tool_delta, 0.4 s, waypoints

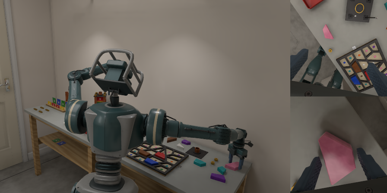R 597 746 1205, 0 100 -1, 42 -1 -91, 67. L -180 389 1496, 0 100 0, 99 0 14, 110. Base. Camera 764, 1 26 97, 100 -4 0

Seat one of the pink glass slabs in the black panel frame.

R500500501500500500460 L500500500 B500500500
